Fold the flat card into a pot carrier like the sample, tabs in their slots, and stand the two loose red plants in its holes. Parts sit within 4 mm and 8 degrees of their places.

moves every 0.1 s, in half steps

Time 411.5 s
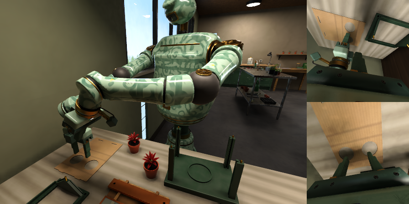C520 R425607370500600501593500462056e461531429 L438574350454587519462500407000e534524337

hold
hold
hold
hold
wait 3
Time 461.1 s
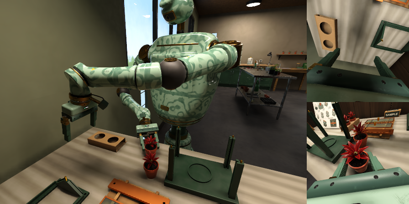C520 R499608379519538409402500479058e449568486 L434576362481598508461500408104e516518352

R496470501500504500500
R489438504500508500500
R474422509500514500500
R457428514500520500500
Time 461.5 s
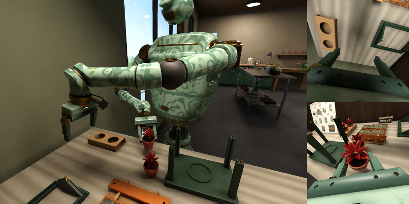C520 R496598380514538409401500485058e445566487 L434576362481598508461500408104e516518352

R428448525500528500500
R404472534500536500500
R388488540498540500500
R384496543498542502500
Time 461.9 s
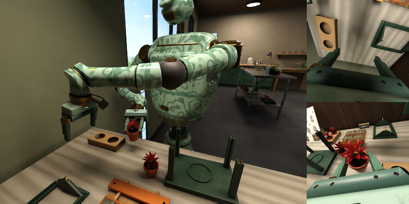C520 R474590388489538408401501512058e443562498 L434576363481598508461500408104e516518352

R381498544500542502500
R381500544500542500500
R383500547500542500500
R383500547500542502500
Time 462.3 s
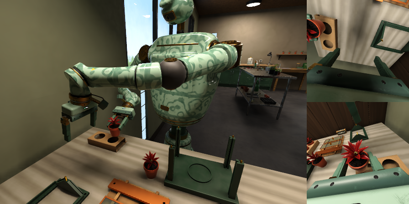C520 R450590398462538416409501541058e443558509 L434576362481598508461500408104e516518352

R385502547500540502500
R394506545500536500500
R418518535502526500500
R447526522
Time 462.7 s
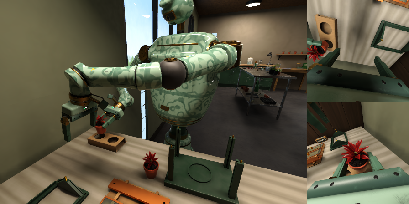C520 R431591405446538425419501559058e443554515 L434576362481598508461500408104e516518352

R473520511
hold
hold
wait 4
R502500498
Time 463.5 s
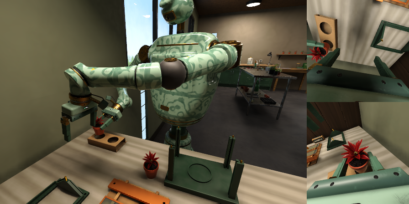C520 R428594407445538426420500560058e443554515 L434576362481598508461500408104e516518352

hold
hold
hold
R500516500
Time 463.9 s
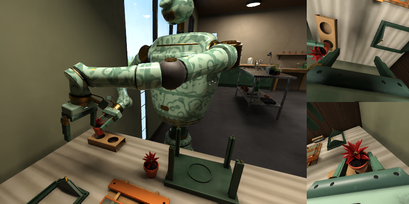C520 R428594406445538426420500560058e443554515 L434576362481598508461500408104e516518352

R498536498
R500548498
R502548500
R502540502
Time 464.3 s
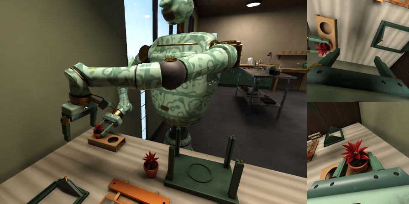C520 R428603406444538426420500560058e445558513 L434576362481598508461500408104e516518352

R502528502
R502514500
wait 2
R500500500500500500500
hold
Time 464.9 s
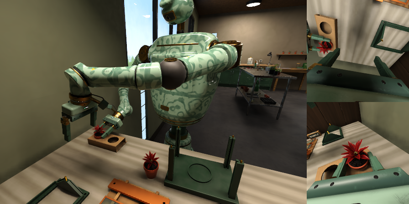C520 R428607406444538426420500560058e446559513 L434576363481598508461500408104e516518352

hold
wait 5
R500500500500500500526
hold
hold
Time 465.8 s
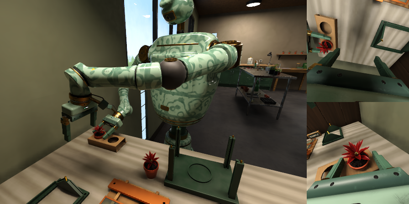C520 R428606406444537426420500560084e446559513 L434576362481598508461500408104e516518352

hold
R505496505
R523486529
R541472549
R559462552500494500500
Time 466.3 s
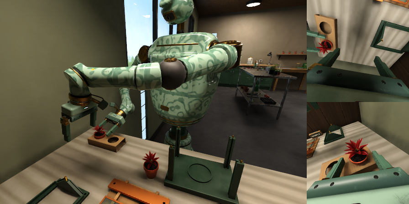C520 R431605410444538426420500560084e447557518 L434576362481598508461500408104e516518352

R574456537500484500516
R592452499500468500500
R605452463498452500500
R611460442498444500500
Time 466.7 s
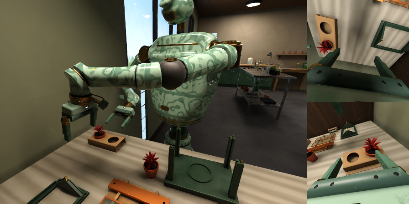C520 R448596414457538418411500546100e446552523 L434576363481598508461500408104e516518352

R609472429498440500500
R598490413498440500500
R588508403500440500500
R579520399500442500500
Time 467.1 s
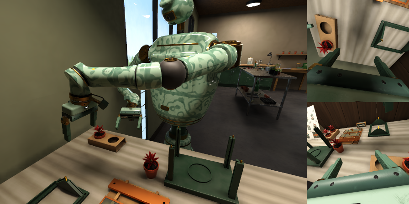C520 R472593395499538407400500501100e440555508 L434576363481598508461500408104e516518352

R575526398500442498500
R572528400500442498500
R567528405500446500500
R557526417500460502500
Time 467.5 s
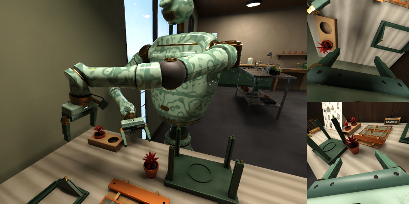C520 R485598376532537413406501466100e433553480 L434576362481598508461500408104e516518352

R545520435502474502500
R525510464502486500500
hold
R500500500
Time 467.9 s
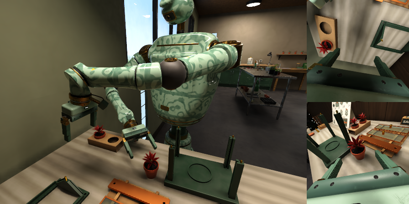C520 R492601365546538420413500450100e434552467 L434576362481598508461500408104e516518352

hold
hold
R503500496500500500490
R512508478
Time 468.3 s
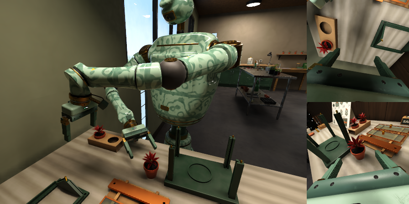C520 R493601365546538420413500450097e434552466 L434576362481598508461500408104e516518352

R524518460
R532524449
R530522449
R524518458
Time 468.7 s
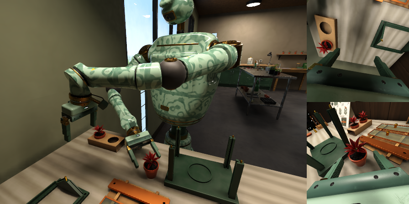C520 R498606355546538420413501450090e441556457 L434576362481598508461500408104e516518352

R518514471
R511508486
hold
hold
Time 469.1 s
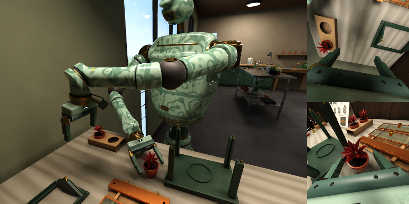C520 R501608351546538420413501450090e445557453 L434576362481598508461500408104e516518352

hold
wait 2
R498498502
hold
hold
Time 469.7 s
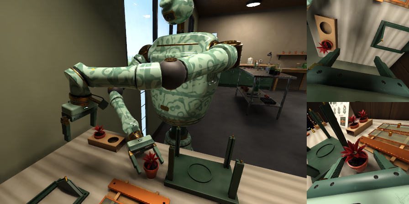C520 R500608351546538420413501450090e445557453 L434576362481598508461500408104e516518352

R502500500
hold
R502500500500500500462
R500498502
R499496504
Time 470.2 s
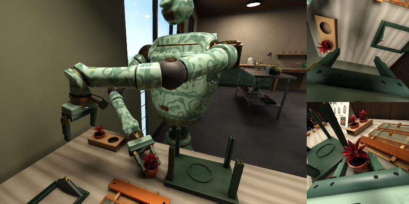C520 R500608351546538420413501450058e445557453 L434576362481598508461500408104e516518352

hold
hold
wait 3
R497468504500504500500
R491438506500512500500
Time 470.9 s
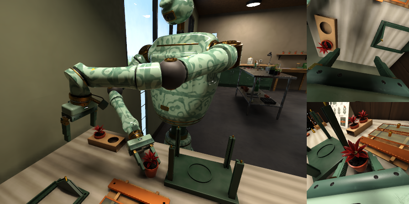C520 R500605351545538419413501451058e443555454 L434576362481598508461500408104e516518352

R481426515500520502500
R469430523498530500500
R448448539498544500500
R428470555500556500500
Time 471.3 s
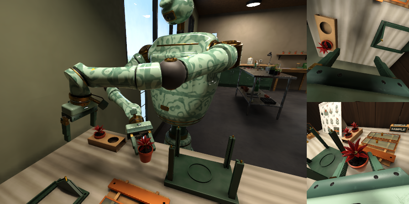C520 R493591356526538411404500472058e437553462 L434576362481598508461500408104e516518352

R418486568500564500500
R415494573498566500500
R412498575498566502500
R412500575500566502500
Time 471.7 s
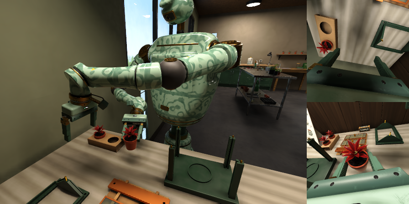C520 R475589372484538409402501518058e443563481 L434576362481598508461500408104e516518352

R412500577500566500500
R415502579500566500500
R417504580500564502500
R424508577500558502500
